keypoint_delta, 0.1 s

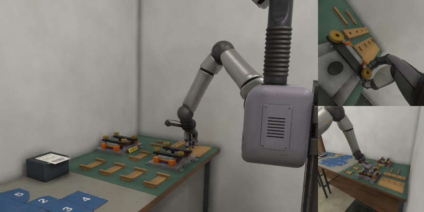R 148 387 1297, 0 100 0, 45 0 89, 36, tips 13 15 105, 20 63 105, 5 64 105, -8 34 55. Base. Camera 1307, 0 15 99, 100 -2 0

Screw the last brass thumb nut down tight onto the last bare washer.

R500503500501500504497500496t500500499i500500500m500500500r500500500 B500500500
